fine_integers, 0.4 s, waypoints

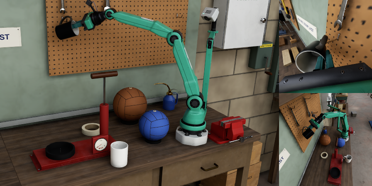R 657 69 560, 93 10 -34, 20 -94 28, 6. Camera -168 1727 845, 25 -91 -33, -96 -27 4
65664,6931,55960,24310,5082,17288,575

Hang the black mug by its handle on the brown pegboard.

66987,5367,55367,22904,6781,16525,0
